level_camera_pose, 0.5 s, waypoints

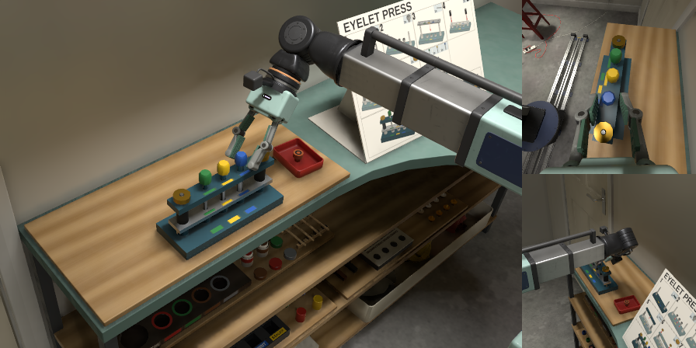R 18 704 847, -41 73 -55, -80 -1 60, 36. Camera 842, 5 66 75, 100 -7 0
R505676462459573445420499560036

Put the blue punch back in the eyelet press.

R509659459
